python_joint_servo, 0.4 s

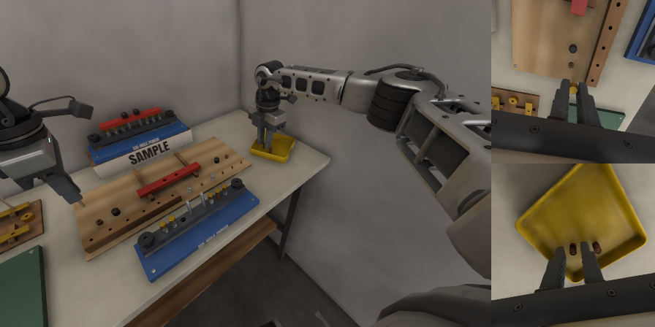R joints 89 35 -94 60 -88 85 -84, 574 -273 20, 0 0 -100, -94 -33 0, 22. L joints 117 41 -115 101 -71 80 -17, 447 186 109, 0 0 -100, -94 -33 0, 11. Torso joints 314. Base. Camera 118 -30 386, 70 -27 -67, -36 -93 0
right.servo_j([1.547, 0.611, -1.642, 1.048, -1.544, 1.488, -1.472])
right.gripper.move(0.022)
left.servo_j([2.050, 0.717, -2.012, 1.765, -1.241, 1.399, -0.295])
left.gripper.move(0.011)
torso.move(0.314)
base.move(0.000, 0.000, 0.000)

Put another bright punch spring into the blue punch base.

right.servo_j([1.612, 0.612, -1.661, 1.142, -1.512, 1.525, -1.380])
left.servo_j([2.051, 0.718, -2.012, 1.765, -1.241, 1.400, -0.295])
left.gripper.move(0.000)
